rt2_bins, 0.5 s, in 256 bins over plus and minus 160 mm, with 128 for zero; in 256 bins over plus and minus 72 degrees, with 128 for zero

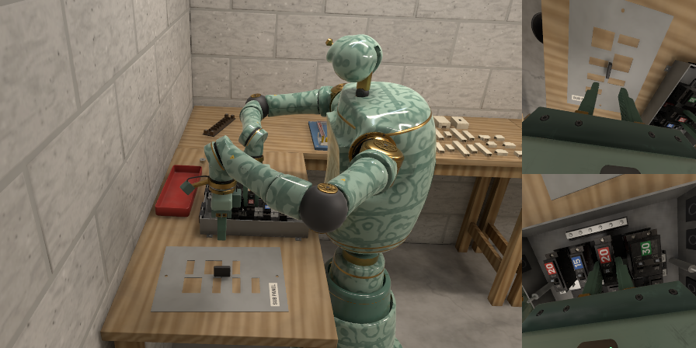R 384 24 926, 0 21 -98, 100 0 0, 23. L 453 302 1012, 1 0 -100, 5 -100 0, 36. Base. Camera 380 1212 1661, -2 -88 -47, -100 0 4

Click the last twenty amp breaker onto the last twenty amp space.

0 128 123 121 129 128 129 224 128 128 128 128 128 128 171 128 128 128
